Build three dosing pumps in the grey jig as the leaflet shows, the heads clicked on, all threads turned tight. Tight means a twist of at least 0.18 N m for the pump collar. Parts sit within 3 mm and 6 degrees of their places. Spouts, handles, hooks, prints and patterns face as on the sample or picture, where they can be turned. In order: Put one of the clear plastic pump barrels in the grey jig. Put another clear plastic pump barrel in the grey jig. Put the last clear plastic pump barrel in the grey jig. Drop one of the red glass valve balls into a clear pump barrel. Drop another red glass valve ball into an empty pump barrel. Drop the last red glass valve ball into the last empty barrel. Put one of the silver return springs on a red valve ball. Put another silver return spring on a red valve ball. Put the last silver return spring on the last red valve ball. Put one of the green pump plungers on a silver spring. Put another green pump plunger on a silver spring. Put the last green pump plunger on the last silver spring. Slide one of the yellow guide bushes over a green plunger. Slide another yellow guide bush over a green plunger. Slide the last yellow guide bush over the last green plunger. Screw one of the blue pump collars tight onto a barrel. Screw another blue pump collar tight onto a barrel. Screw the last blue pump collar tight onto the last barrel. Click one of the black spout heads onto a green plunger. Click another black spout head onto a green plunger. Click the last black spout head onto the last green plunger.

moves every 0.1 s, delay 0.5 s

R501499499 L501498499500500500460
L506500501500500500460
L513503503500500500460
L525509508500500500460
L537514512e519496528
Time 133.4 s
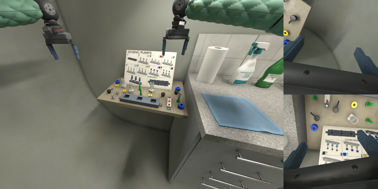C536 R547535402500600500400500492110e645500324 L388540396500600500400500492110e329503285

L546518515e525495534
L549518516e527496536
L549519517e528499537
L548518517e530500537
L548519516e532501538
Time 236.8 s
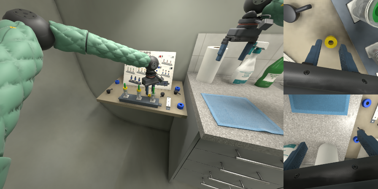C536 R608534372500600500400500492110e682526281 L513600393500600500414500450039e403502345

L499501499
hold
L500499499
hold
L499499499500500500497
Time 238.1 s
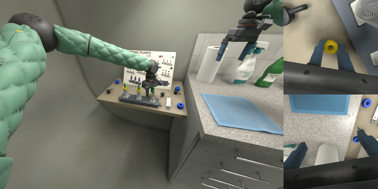C536 R608535372500600500400500492110e682526281 L513606393500600500414500450028e405504346

L501451490e501482491
L501458485e501485492
L502463480e501485492
L503472474e501488493
L504479470e502489494
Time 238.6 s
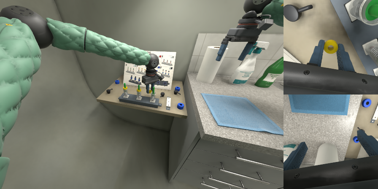C536 R608535371500600500400500492110e682526280 L513594393500600500414500449028e403499343

L504486470e502492496
L503491474e503495498
L502498481
L501502489
L500502495
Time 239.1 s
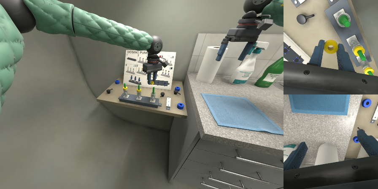C536 R608534372500600500400500492110e682526281 L515573384500600500414500450028e401487337

L499500498
hold
hold
L499500499
L499503499
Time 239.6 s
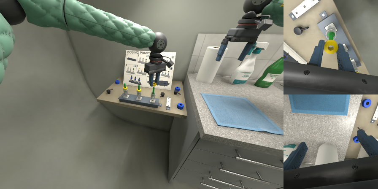C535 R608535372500600500400500492110e682526281 L517570373500600500414500450028e400483334

L499505499
L499506499
L499508499
L499510498
L500513499
L500515499e507509508
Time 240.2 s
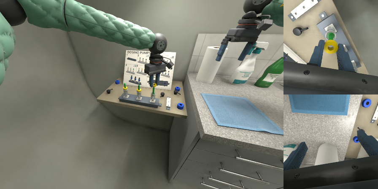C536 R608535372500600500400500492110e682526281 L517572372500600500414500450028e400484334

L499513499e506508507
L499510499e505509507
L499508499e505508506
L499505498
L499502498
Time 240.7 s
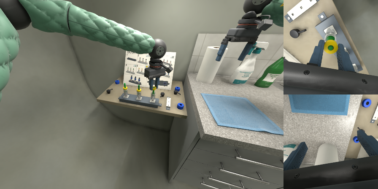C536 R608535372500600500400500492110e682526281 L517577372500600500414500450028e401486336

hold
hold
L499498499500500500511
hold
hold
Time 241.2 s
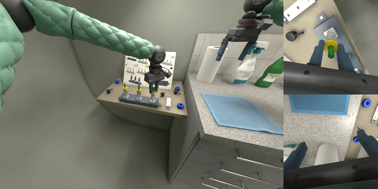C536 R608534372500600500400500492110e682526281 L517583372500600500414500450028e402488337

hold
L499498499
L499492499
L499484499
L500474499
L501469498500500500515e503492496
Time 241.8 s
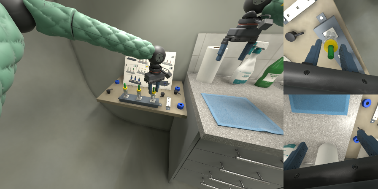C536 R608534372500600500400500492110e682526281 L517583372500600500414500450039e402488337

L507474497500499500500e510492498
L516485496500497500500e519496503
L528501494500495500500e530500509
L538512491500493500500
L541519491501491500500
